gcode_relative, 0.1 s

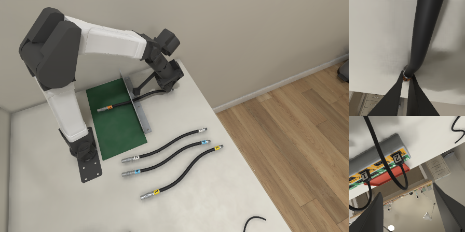R 286 -297 109, 80 4 -60, 14 96 25, 75. L 426 428 18, 43 -2 -90, 6 100 1, 11. Camera 277 -8 603, 18 46 -87, 91 -40 -2

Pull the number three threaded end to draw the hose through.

T2 G91 G1 X-0.4 Y0.0 Z0.0 A0.0 B0.0 C0.0 S1.3
